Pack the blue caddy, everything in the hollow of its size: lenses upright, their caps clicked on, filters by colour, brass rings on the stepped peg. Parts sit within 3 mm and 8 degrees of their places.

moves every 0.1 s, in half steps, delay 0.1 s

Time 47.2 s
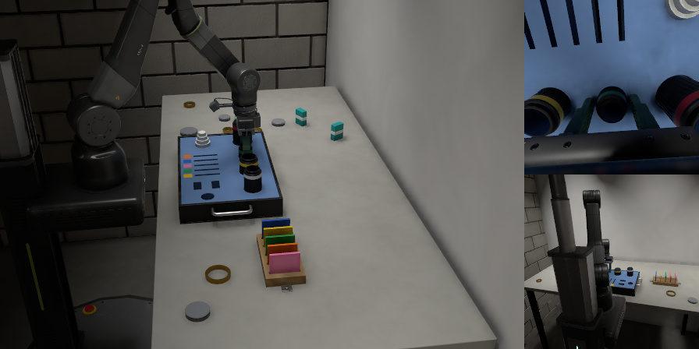C529 R488705656499600500488500599054e435569645

R498398500
R498408500
R498434498
R500466498
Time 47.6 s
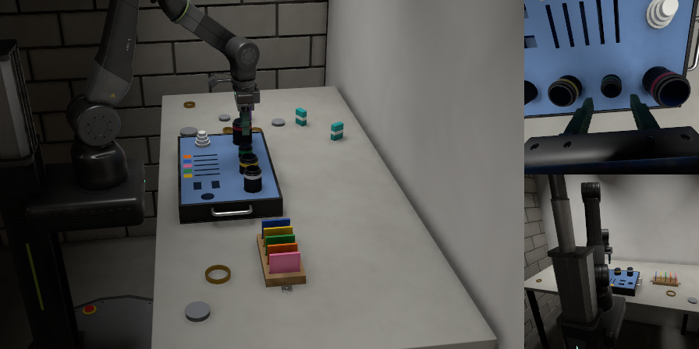C529 R487686656500600500488500599054e423562639

R500488500
hold
hold
hold
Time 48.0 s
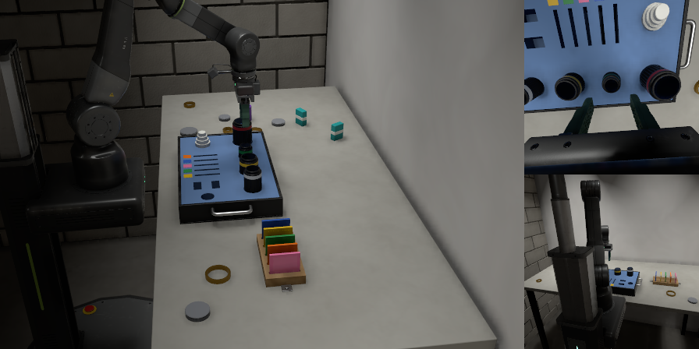C529 R488683657500600500488500599054e422562638

hold
B500504500
B501515499
B502530498
B503544496
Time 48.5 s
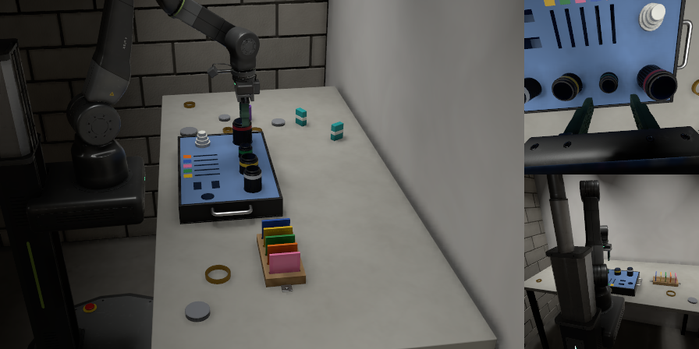C529 R487683661499600501488499599054e421562644

B504552496
B504556496
B504554496
B503547496
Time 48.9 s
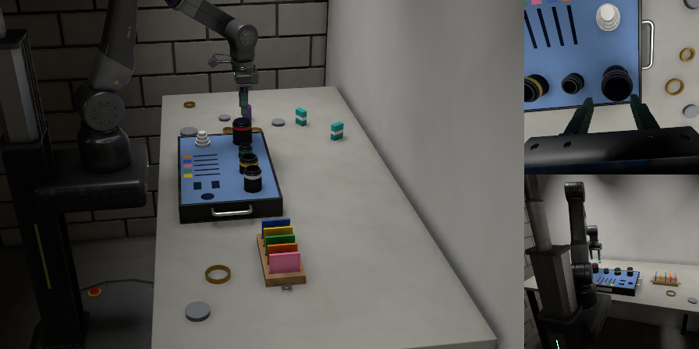C529 R486683682500600500489500599054e420562661

B502536497
B501521499
hold
hold
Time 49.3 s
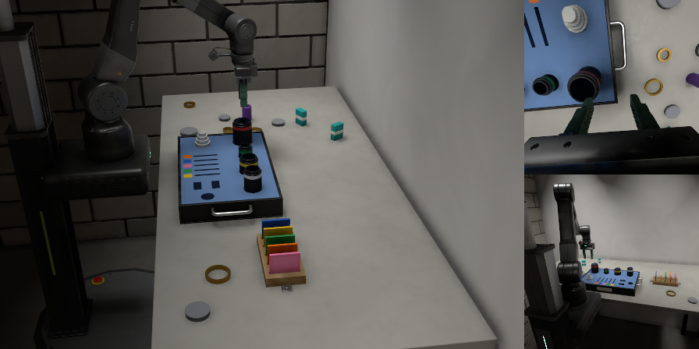C529 R485683695500600500490500599054e419562677

hold
hold
hold
hold
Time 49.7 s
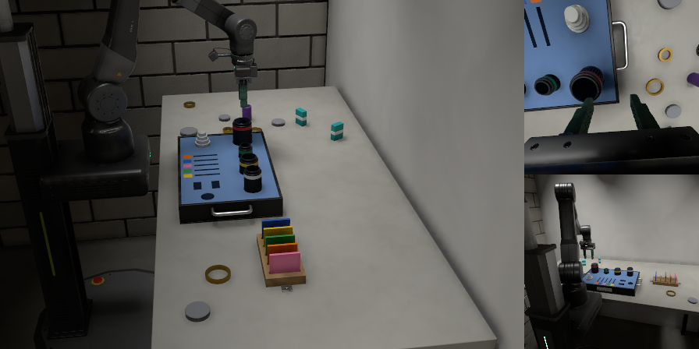C529 R486683694500600500490500599054e420562677

hold
R498500520
R499502545
R499504573
R502506592
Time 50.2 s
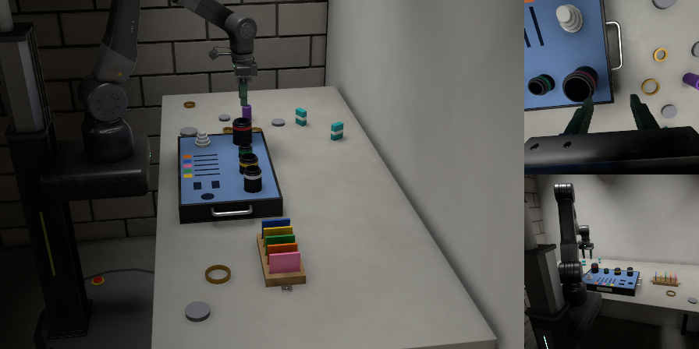C529 R486684699500600500490500599054e420563679

R502508602
R501510604500498500500
R499514604
R500518602
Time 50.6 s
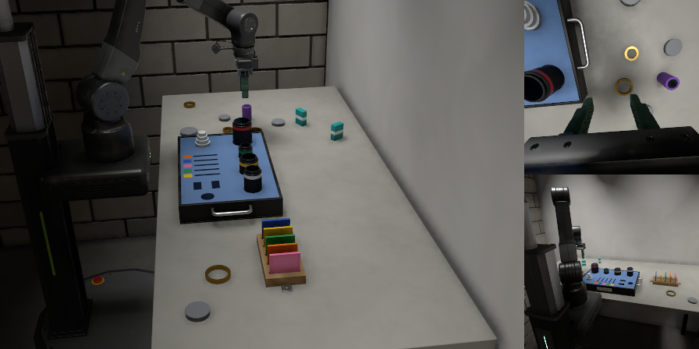C529 R486686720500600499489501599054e423567690

R500524600
R501534596
R501548588502498498500
R501558576
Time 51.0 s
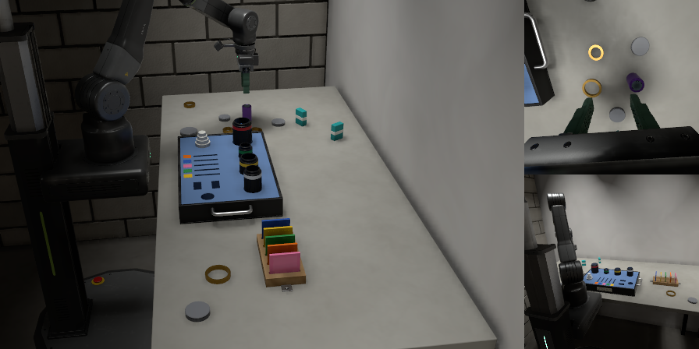C529 R487693745500600499488501599054e428576707

R499556547
R498546520
R499526504
hold
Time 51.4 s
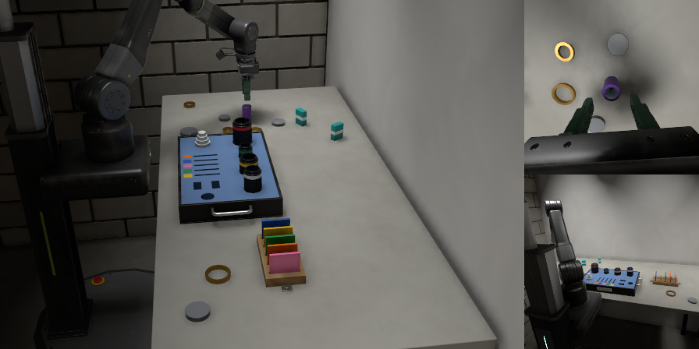C529 R487703754500600500488500599054e431582713

hold
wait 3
R499498496
hold
hold
